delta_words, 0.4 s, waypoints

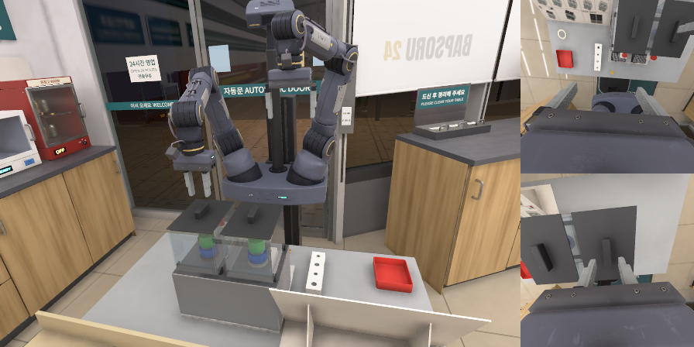R -200 344 754, 0 100 0, -97 0 26, 40. L 78 150 821, 0 100 0, -96 0 26, 110. Base. Camera 1460, -3 37 93, 100 7 0

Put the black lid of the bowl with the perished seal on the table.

R down 57 away 1 L right 0 B500500500
